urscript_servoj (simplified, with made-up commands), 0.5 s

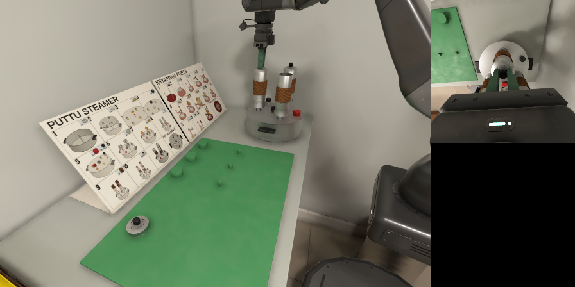R joints 18 49 41 0 90 -31, 665 -264 295, 1 0 -100, 23 -97 0, 16. Torso joints 457. Base. Camera 254 604 468, 53 -68 -50, -80 -59 -4
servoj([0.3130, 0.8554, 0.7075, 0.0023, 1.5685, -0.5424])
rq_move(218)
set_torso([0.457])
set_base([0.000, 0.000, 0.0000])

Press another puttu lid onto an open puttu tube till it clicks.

servoj([0.3113, 0.8615, 0.7228, -0.0007, 1.5526, -0.5404])
rq_move(254)
set_base([0.000, 0.000, -0.0003])
